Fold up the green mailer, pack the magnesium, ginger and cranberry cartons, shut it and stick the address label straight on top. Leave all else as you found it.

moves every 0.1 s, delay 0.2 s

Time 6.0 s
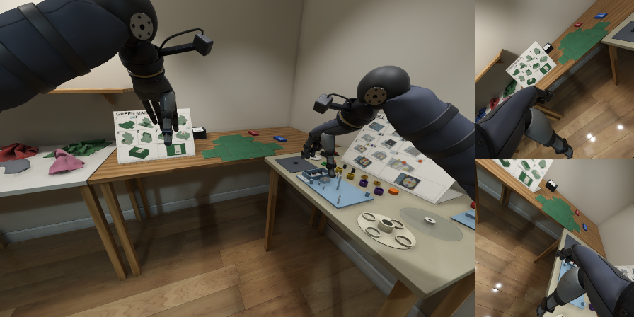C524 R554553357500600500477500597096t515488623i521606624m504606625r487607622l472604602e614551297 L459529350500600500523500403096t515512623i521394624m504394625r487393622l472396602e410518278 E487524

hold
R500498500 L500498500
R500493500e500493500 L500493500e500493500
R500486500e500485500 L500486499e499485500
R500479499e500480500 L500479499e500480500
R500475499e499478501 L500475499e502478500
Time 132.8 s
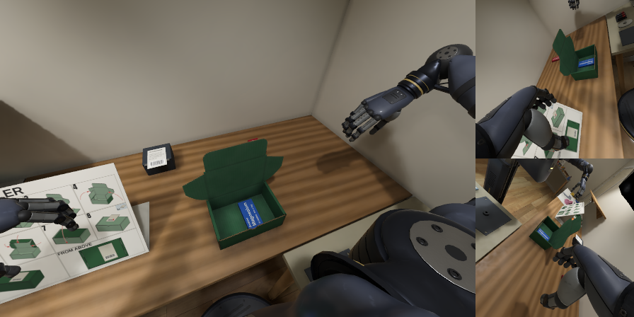C545 R594581356492599515406497465072t515503624i521590626m504590625r487590621l473593608e625552286 L414581274503600504448505415073t515497624i521410626m504409625r487409622l472407608e369552181 E472545

R500483500e500483499 L500483499e500483500
R500481500e500483499 L500482499e500482500
R500482499e501481498 L500483500e500481499
R499487499e501480497 L500487500e500481499
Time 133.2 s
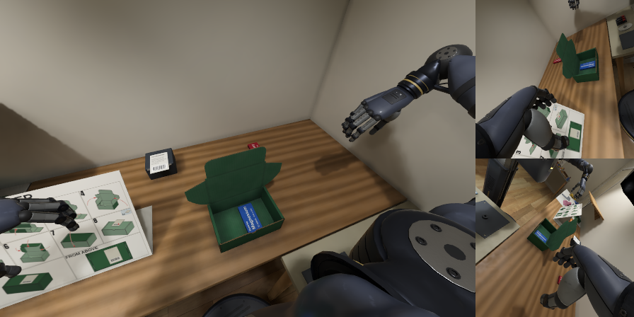C545 R594581356492599515406497465072t515503624i521590626m504590625r487590621l473593608e625551286 L414581274503600504448505415073t515497624i521410626m504409625r487409622l472407608e369552181 E472545

R500494500e501488498 L500494500e501490499
Le501497499
hold
hold
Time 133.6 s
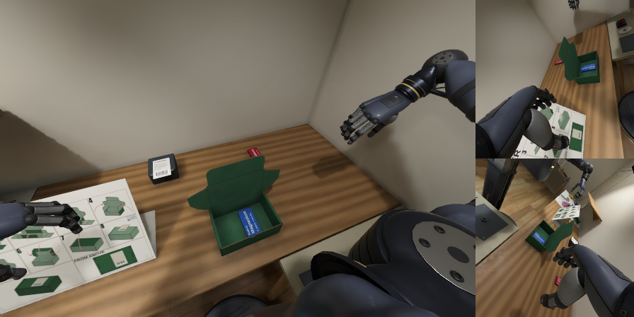C545 R594584356492599515406497465072t515503624i521590626m504590625r487590621l473593608e625552285 L414584274503600504448505415073t515497624i521410626m504409625r487409622l472407608e369553181 E472545

L500499500
hold
B500500502
B500500508
B500500515
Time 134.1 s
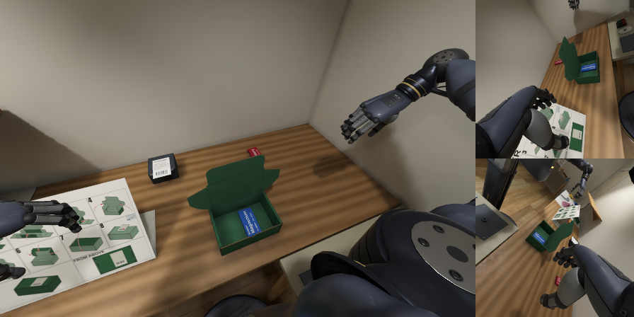C545 R594583356492599515406497465072t515503624i521590626m504590625r487590621l473593608e625552285 L414584274503600504448505415073t515497624i521410626m504409625r487409622l472407608e369552180 E472545

B500500522
R498499500 L499500499 B500500528
B500500535
B500500541
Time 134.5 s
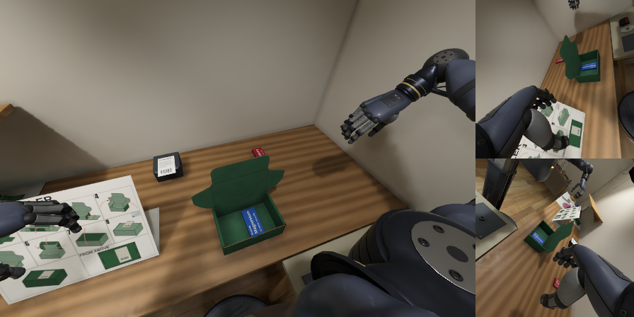C545 R594583356492599515406497465072t515503624i521590626m504590625r487590621l473593608e625552285 L414584274503600504448505415073t515497624i521410626m504409625r487409622l472407608e369552180 E472545

B500500546
B500500552
R499500500 L499500499 B500500557
B500500562
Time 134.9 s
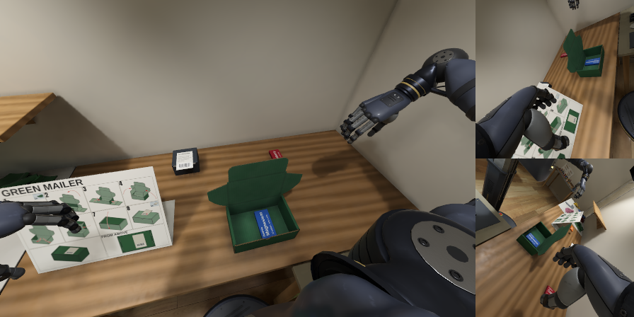C545 R593583356492599515406497465072t515503624i521590626m504590625r487590621l473593608e625552285 L414584274503600504448505415073t515497624i521410626m504409625r487409622l472407608e369552180 E472545

B500500566
B500500570
B500500574
R500500500 B500500577
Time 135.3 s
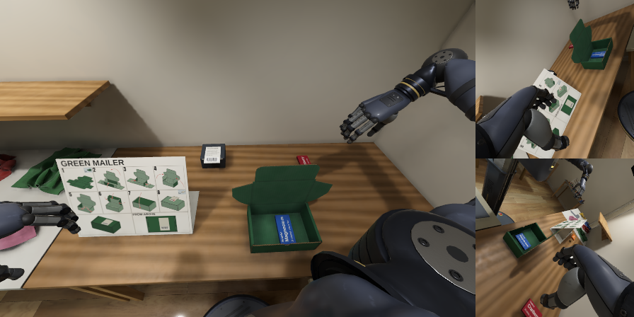C545 R593583356492599515406497465072t515503624i521590626m504590625r487590621l473593608e625552285 L413584274503600504448505415073t515497624i521410626m504409625r487409622l472407608e369552180 E472545

B500500579
B500500581
R500499500 B500500583
B500500584
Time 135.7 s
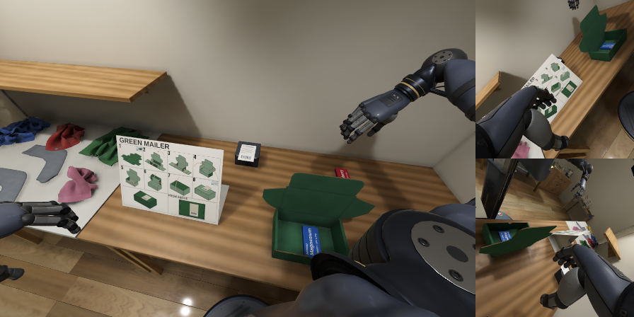C545 R593583356492599515406497465072t515503624i521590626m504590625r487590621l473593608e625552285 L413584274503600504448505415073t515497624i521410626m504409625r487409622l472407608e369552180 E472545

B500500584
B500500584
B501500583
B501500581
